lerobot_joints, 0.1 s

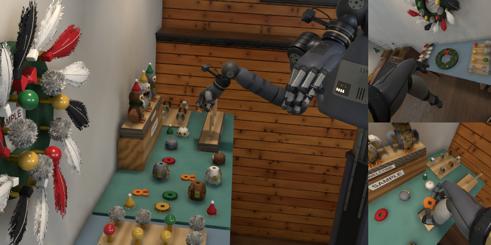R joints -34 19 65 124 29 -89 75, 198 -608 147, 44 12 -89, -25 -94 -25, 19, tips 17 23 107, 17 69 108, 6 45 65, -10 43 58, -22 41 52. L joints 103 37 -70 102 72 -98 60, 553 134 482, 0 0 -100, -100 0 0, 96, tips 15 12 123, 21 -106 124, 4 -106 125, -13 -107 122, -28 -104 102. Torso joints 786. Base. Camera 1332 672 775, -59 -72 -37, -79 62 5
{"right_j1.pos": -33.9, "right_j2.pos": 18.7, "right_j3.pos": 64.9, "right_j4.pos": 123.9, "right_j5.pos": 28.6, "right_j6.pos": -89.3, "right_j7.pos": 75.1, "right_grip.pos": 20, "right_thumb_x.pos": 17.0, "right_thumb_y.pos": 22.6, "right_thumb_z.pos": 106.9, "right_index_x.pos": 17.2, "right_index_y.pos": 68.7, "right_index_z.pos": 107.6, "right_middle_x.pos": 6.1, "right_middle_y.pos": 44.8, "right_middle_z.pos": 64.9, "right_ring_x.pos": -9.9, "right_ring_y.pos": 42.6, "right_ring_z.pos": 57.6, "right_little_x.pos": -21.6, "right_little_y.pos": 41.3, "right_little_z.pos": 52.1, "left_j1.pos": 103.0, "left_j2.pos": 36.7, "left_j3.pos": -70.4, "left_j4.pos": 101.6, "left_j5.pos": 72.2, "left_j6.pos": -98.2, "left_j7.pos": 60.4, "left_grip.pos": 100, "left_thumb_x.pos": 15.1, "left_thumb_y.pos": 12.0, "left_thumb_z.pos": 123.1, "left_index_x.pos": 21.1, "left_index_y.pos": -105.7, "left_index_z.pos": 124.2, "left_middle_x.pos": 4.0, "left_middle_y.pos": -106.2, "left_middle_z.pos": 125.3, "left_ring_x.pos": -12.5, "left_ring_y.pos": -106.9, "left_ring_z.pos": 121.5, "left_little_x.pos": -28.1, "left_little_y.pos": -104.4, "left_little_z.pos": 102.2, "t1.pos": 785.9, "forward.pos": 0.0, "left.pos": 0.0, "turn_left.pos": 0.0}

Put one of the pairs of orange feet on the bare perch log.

{"right_j1.pos": -31.8, "right_j2.pos": 14.8, "right_j3.pos": 59.7, "right_j4.pos": 129.9, "right_j5.pos": 9.2, "right_j6.pos": -96.0, "right_j7.pos": 88.7, "right_grip.pos": 4, "right_thumb_x.pos": 16.9, "right_thumb_y.pos": 25.4, "right_thumb_z.pos": 105.5, "right_index_x.pos": 18.2, "right_index_y.pos": 62.8, "right_index_z.pos": 105.6, "right_middle_x.pos": 6.1, "right_middle_y.pos": 45.0, "right_middle_z.pos": 64.1, "right_ring_x.pos": -9.9, "right_ring_y.pos": 43.1, "right_ring_z.pos": 56.7, "right_little_x.pos": -21.2, "right_little_y.pos": 41.3, "right_little_z.pos": 51.8, "left_j1.pos": 103.0, "left_j2.pos": 36.6, "left_j3.pos": -70.4, "left_j4.pos": 101.5, "left_j5.pos": 72.1, "left_j6.pos": -98.2, "left_j7.pos": 60.4, "left_grip.pos": 100, "left_thumb_x.pos": 15.1, "left_thumb_y.pos": 12.0, "left_thumb_z.pos": 123.1, "left_index_x.pos": 21.1, "left_index_y.pos": -105.7, "left_index_z.pos": 124.2, "left_middle_x.pos": 4.0, "left_middle_y.pos": -106.2, "left_middle_z.pos": 125.3, "left_ring_x.pos": -12.5, "left_ring_y.pos": -106.9, "left_ring_z.pos": 121.5, "left_little_x.pos": -28.1, "left_little_y.pos": -104.4, "left_little_z.pos": 102.2, "t1.pos": 785.9, "forward.pos": 0.0, "left.pos": 0.0, "turn_left.pos": 0.0}
